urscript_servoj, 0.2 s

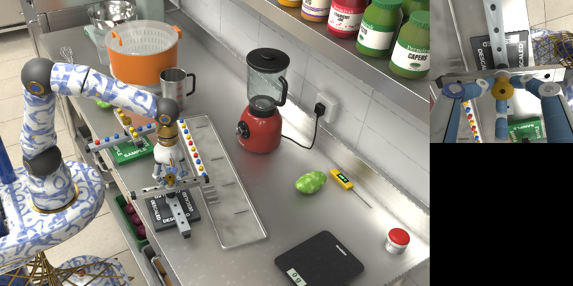R joints 68 11 36 105 -7 66 -164, 383 -238 156, 0 0 -100, -70 72 0, 27, tips 0 -19 147, 19 11 146, -19 12 146. Torso joints 522. Base. Camera 27 -1113 1107, 38 65 -65, 87 -49 2
servoj([1.1907, 0.1996, 0.6296, 1.8303, -0.1245, 1.1520, -2.8614])
rq_move(207)
set_thumb([0.000, -0.019, 0.147])
set_index([0.019, 0.011, 0.146])
set_middle([-0.019, 0.012, 0.146])
set_torso([0.522])
set_base([0.000, 0.000, 0.0000])

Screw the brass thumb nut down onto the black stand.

servoj([1.1876, 0.2080, 0.6273, 1.8414, -0.1299, 1.1345, -2.8568])
rq_move(233)
set_thumb([0.000, -0.007, 0.140])
set_index([0.005, 0.002, 0.139])
set_middle([-0.005, 0.002, 0.139])
set_base([0.000, 0.000, -0.0004])
